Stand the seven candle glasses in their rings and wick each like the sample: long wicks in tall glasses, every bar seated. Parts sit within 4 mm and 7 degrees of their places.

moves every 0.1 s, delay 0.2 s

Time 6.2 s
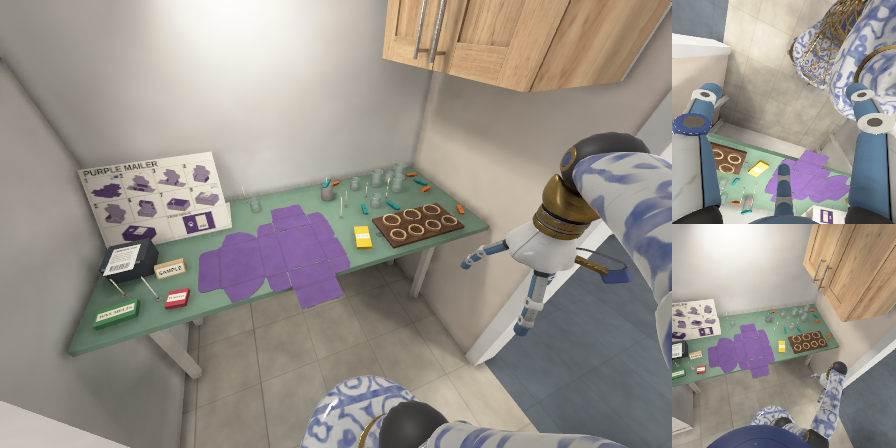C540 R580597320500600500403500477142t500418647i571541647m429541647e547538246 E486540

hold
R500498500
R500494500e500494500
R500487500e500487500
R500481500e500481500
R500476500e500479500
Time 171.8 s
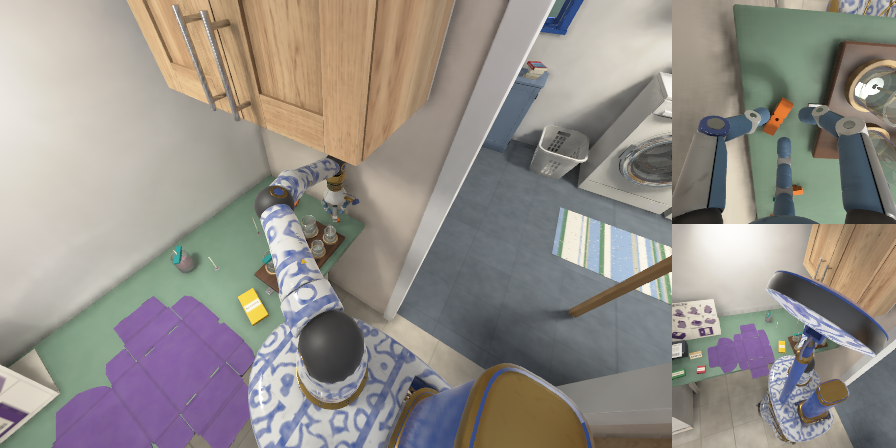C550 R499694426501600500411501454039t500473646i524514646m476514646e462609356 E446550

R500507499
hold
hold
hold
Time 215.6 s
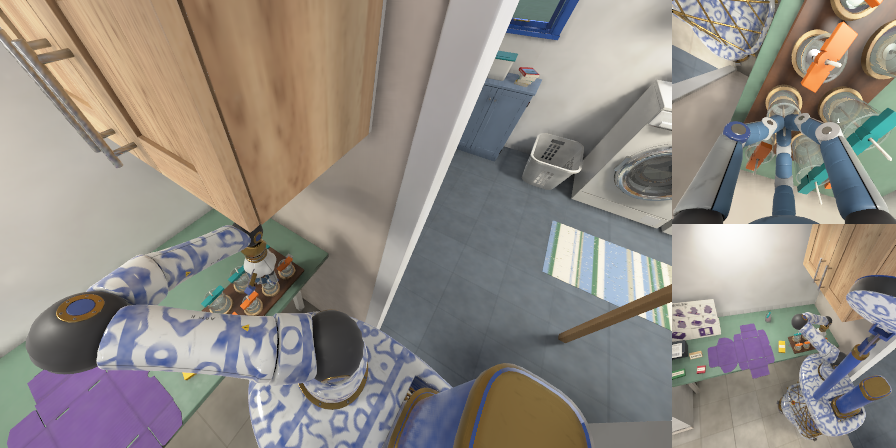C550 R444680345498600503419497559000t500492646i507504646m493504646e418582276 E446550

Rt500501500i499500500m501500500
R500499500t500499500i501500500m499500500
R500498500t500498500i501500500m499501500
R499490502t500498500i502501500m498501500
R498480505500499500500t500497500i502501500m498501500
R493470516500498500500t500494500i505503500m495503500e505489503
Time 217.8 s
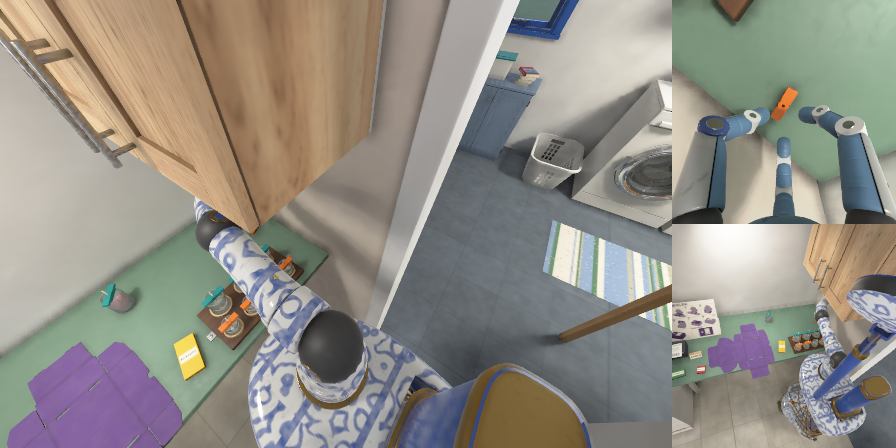C550 R414686414500600500405500531039t500473646i524514647m476514647e435609336 E446550

hold
R500506500
R500513501
R500520501
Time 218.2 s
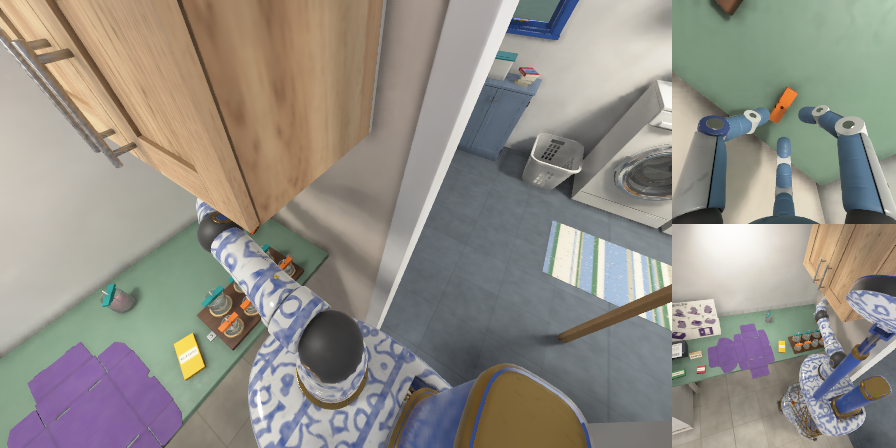C550 R414687414500600501405500531039t500473646i524514647m476514647e434609336 E446550

R500522500
R500519500
R500514499
R500508500
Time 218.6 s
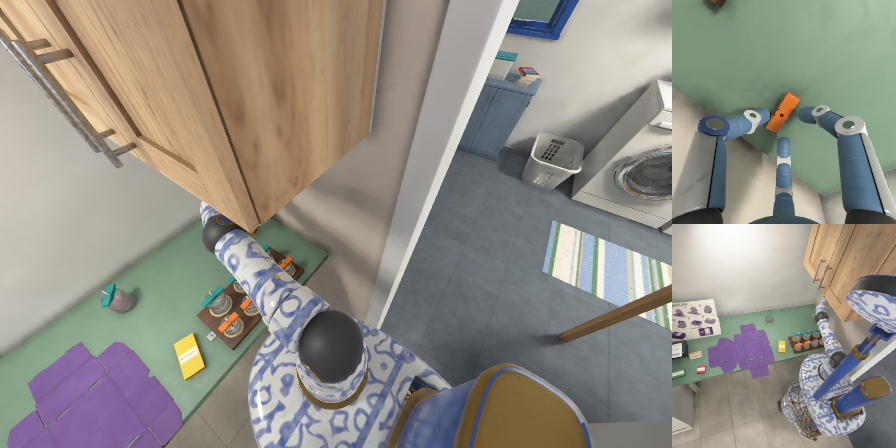C550 R414695414500600501405500531039t500473646i524514647m476514647e435614338 E446550

R500502500e499505498
hold
hold
hold
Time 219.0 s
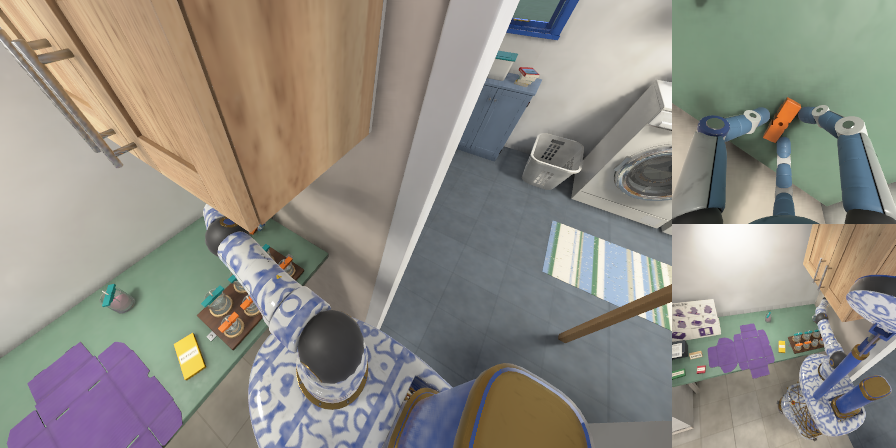C550 R414698414500600501405500531039t500473646i524514647m476514647e435616337 E446550

Rt500502501i497498500m502499500
Rt500504501i495497500m504498500
Rt500504500m504498500
Rt500506500i495497500m504498500
Rt500506500i495497500m504498500
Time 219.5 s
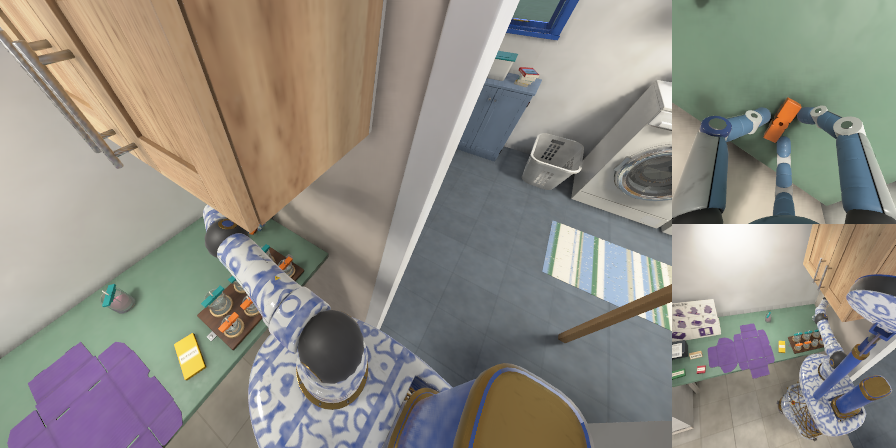C550 R414698414500600501405500531033t500475647i521512647m478512647e435616337 E446550

Rt500505500i495497500m504498500
Rt500500499i499500500m504497500
Ri500500499m505497500
Rm505496499
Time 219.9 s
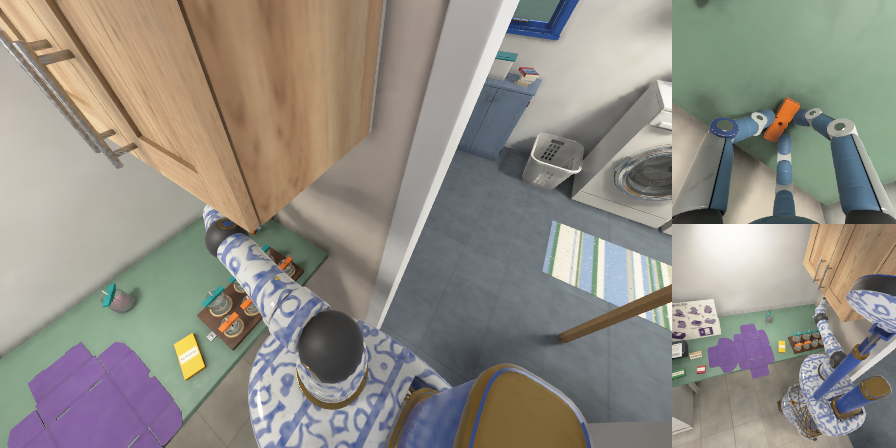C550 R414698414500600501405500531025t500480647i517510648m482511647e435616337 E446550

Rt500502500i497498499m502498499
Rt500506498i493495497m504497497
hold
Rt500506498m503497498
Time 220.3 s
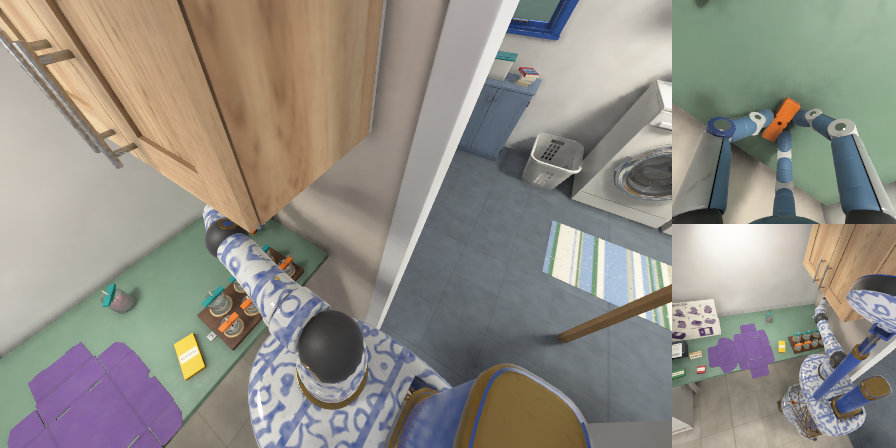C550 R414698414500600501405500531023t500478647i516510647m485509647e435616337 E446550

R500497500i498496499
R500494500m502496499
R500487499500501500500
R501478497
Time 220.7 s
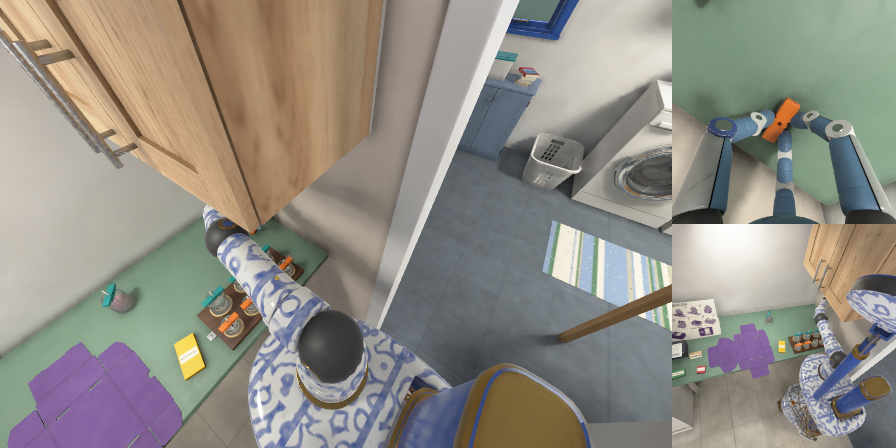C550 R414697414500600501405499531020t500479647i514509646m487509646e435616337 E446550

R504463492500501500500
R507452484500502499500
R512449471500504499500i498495499m501496499e478462465
R517452458499505499500
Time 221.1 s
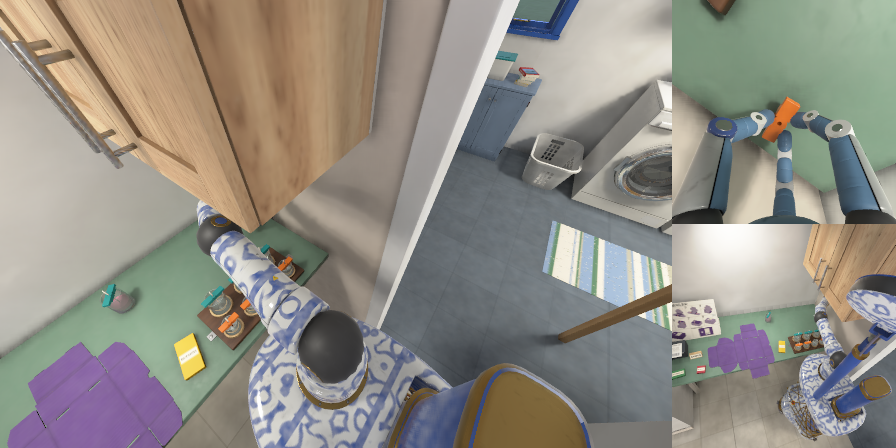C550 R415686412499600501405499532020t500479647i514509646m487509646e431605332 E446550

R521462448499507499500
R525472441499508498500e483465444
R527482437498508498500e487472444
R527488436498509497500e491478444
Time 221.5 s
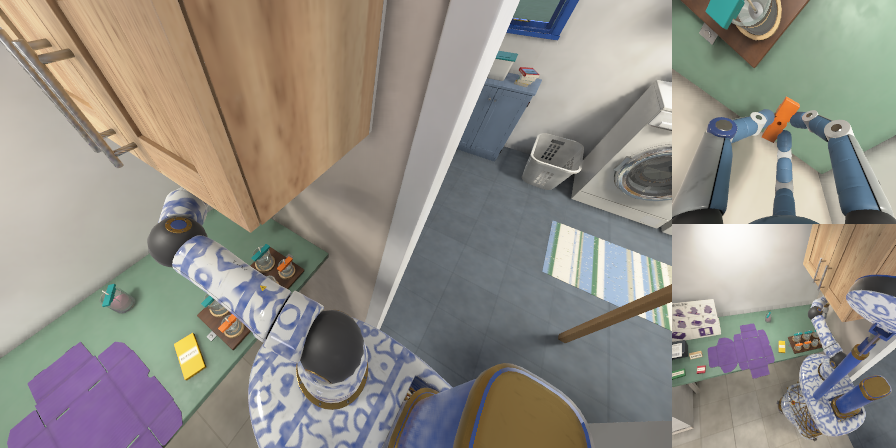C550 R424667391500600501409499542020t500479647i513509647m486508646e422588310 E446550

R527492436498509497500i499495498m500496499e495480445
R527494436498509497500e498483446
R526498439499508498500e501487449
R523503446499507498500e503492456
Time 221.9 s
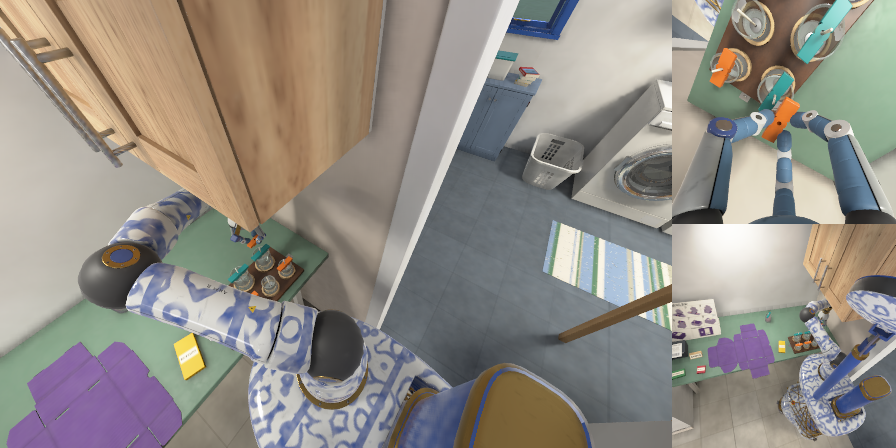C550 R435663364502600500415502553020t500478647i513509646m486508646e420579287 E446550

R516510462499505498500e502498471
R510514478499503498500e499504486
R505511491e498506496
R502504497499501499500
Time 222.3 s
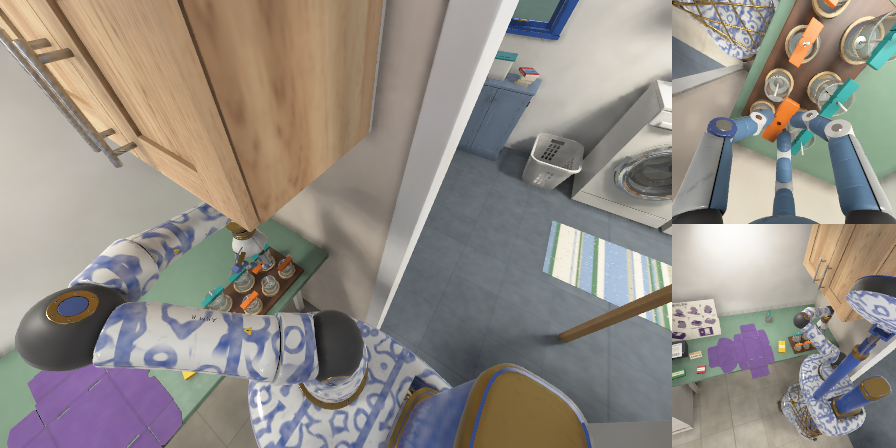C550 R442665348503600499419503559020t500478647i513508646m486508646e420577274 E446550

hold
hold
R501507500501498502500
R501515500502497504500
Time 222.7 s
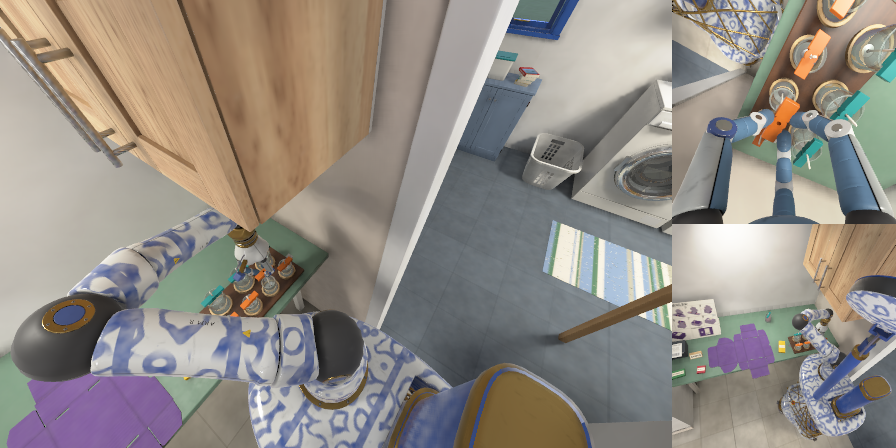C550 R443667346504600498420504559020t500478647i513508646m486508646e420578273 E446550

R501519500502497503500
R500519500e495510503
R500520500
R499519500
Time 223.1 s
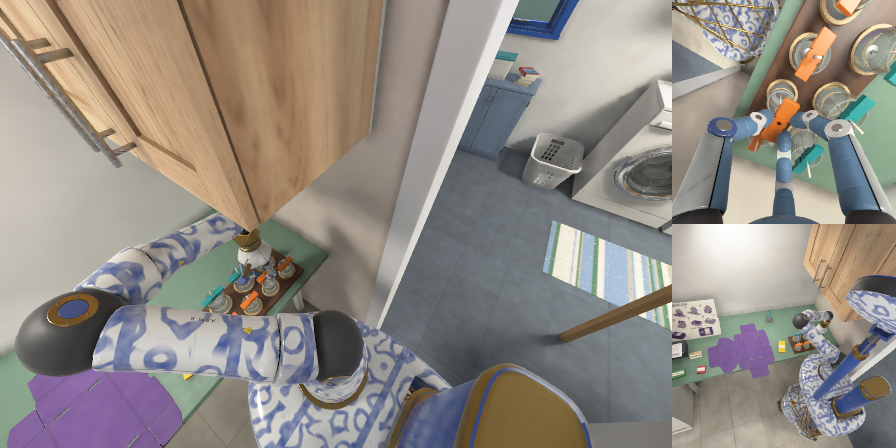C550 R443674346501600500418500557020t500478647i513508646m486508646e419580275 E446550

R500516501
R500511500
R500506500
R500502500
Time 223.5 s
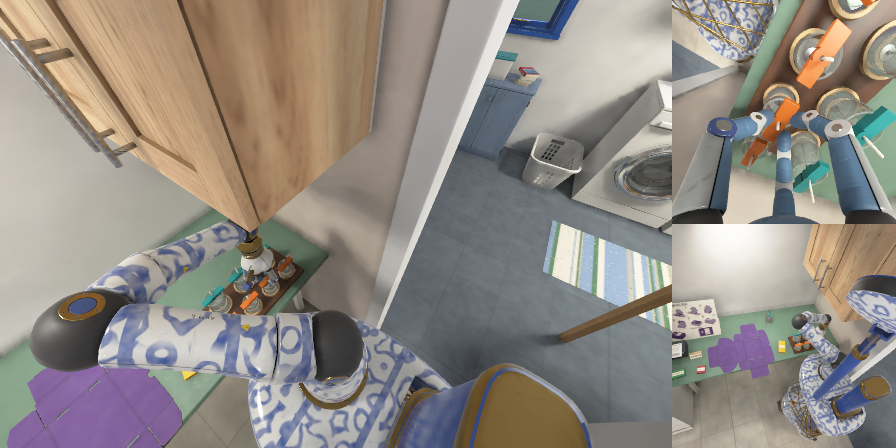C550 R443681347501600500418500557020t500478647i513508646m486508646e418583277 E446550

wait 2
Rt500503499i500498500m501498500
R500499500t500501500i499500500m501500500
Rt500499500i501500500m499500500
Rt500498500i502501500m498501500
Rt500498500i503501500m497501500
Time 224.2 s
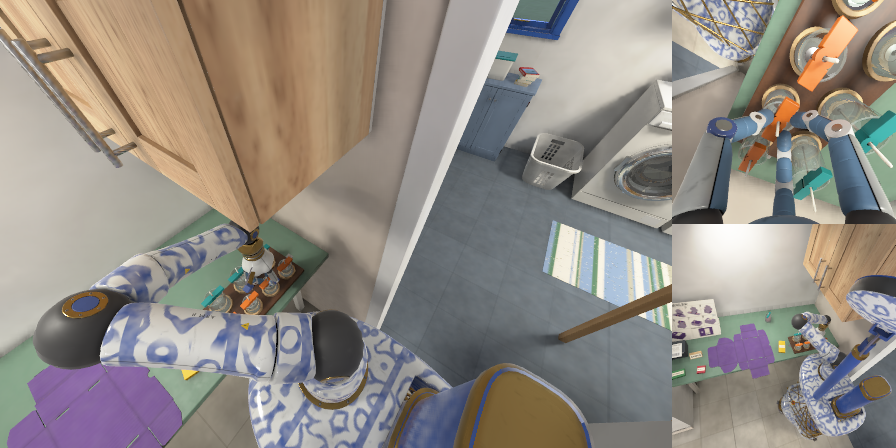C550 R443682347501600501418500557021t500477648i514509646m486509646e418583277 E446550

Rt500498500i503501500m497501500
Rt500494499i508504500m492504500
Rt500496499i508504500
Rt500498499m494503500
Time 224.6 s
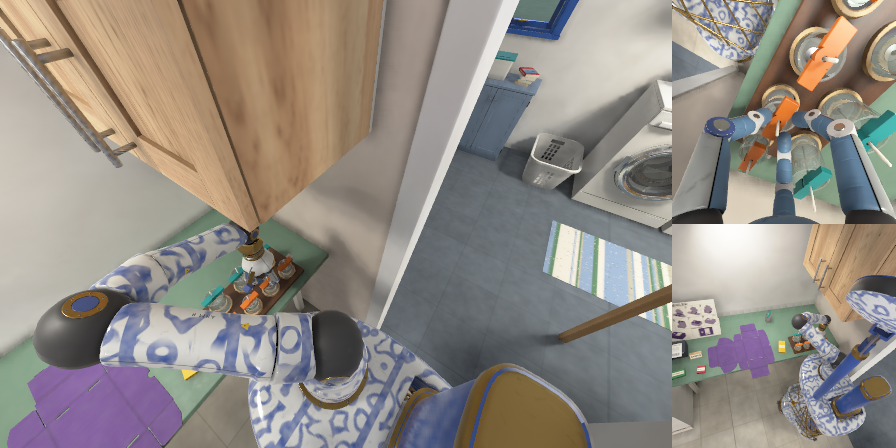C550 R443682347501600501418500557027t500475648i517510646m483510646e418583277 E446550

Rm497502500
hold
hold
R500494500501501500500
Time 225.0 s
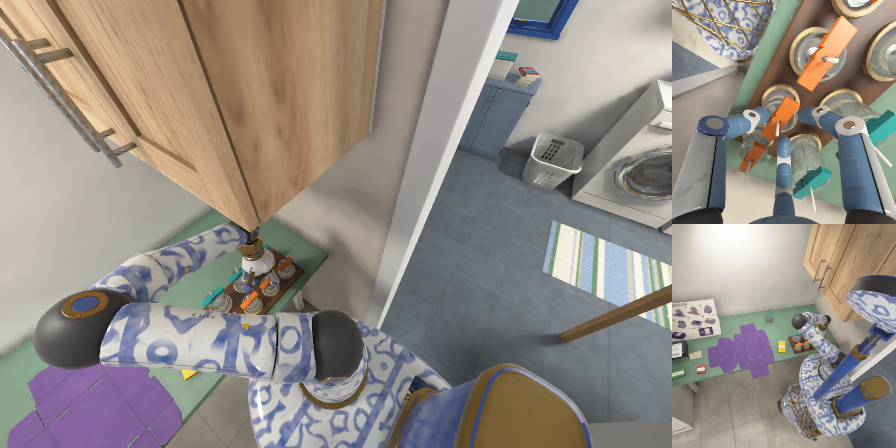C550 R443682347501600501418500557040t500472646i524514646m476514646e418583277 E446550

R500484500501502500500e503493494
R500472500500509500500e505489491
R500461500500520500500e507486488
R500459500500531500500e507488488
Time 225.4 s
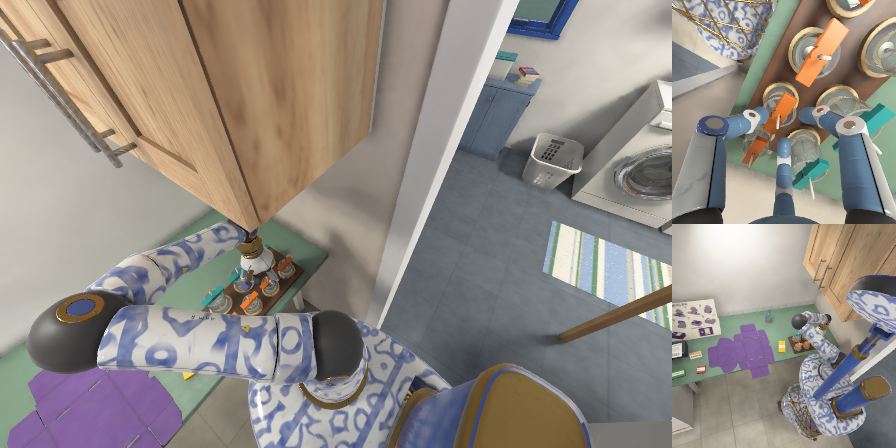C550 R442673347501600501423500564040t500472646i524514646m476514646e419581275 E446550

R500465500500540500500e503496490
R500474500499546500500e499504493
R500481500499549500500e497508495
R500486500500549500500e496511497
